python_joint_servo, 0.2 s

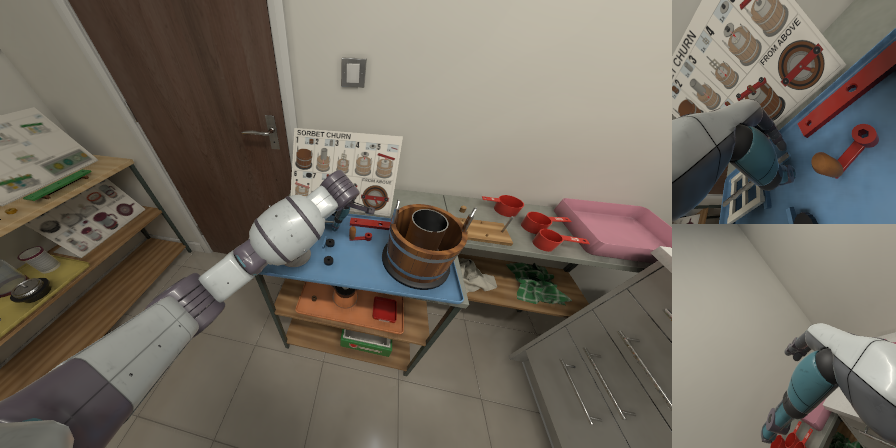R joints 15 36 70 137 56 -62 73, 458 -625 472, 94 29 -19, 34 -89 30, 119, tips 21 -14 152, 30 130 154, 6 130 155. L joints 71 23 -44 96 13 -90 36, 826 117 31, 1 22 -98, -100 0 -1, 17, tips 22 -32 153, 23 -84 155, 8 -55 93. Torso joints 431. Base. Head 10 43. Camera 220 14 590, 72 12 -68, 17 -99 0
right.servo_j([0.266, 0.635, 1.216, 2.387, 0.985, -1.075, 1.268])
right.gripper.move(0.119)
right.move_thumb(0.021, -0.014, 0.152)
right.move_index(0.030, 0.130, 0.154)
right.move_middle(0.006, 0.130, 0.155)
left.servo_j([1.232, 0.404, -0.771, 1.669, 0.223, -1.567, 0.624])
left.gripper.move(0.017)
left.move_thumb(0.022, -0.032, 0.153)
left.move_index(0.023, -0.084, 0.155)
left.move_middle(0.008, -0.055, 0.093)
torso.move(0.431)
base.move(0.000, 0.000, 0.000)
head.move(0.171, 0.748)

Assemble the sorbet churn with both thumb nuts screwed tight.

left.gripper.move(0.010)
left.move_thumb(0.021, -0.038, 0.153)
left.move_index(0.023, -0.079, 0.155)
left.move_middle(0.008, -0.054, 0.094)
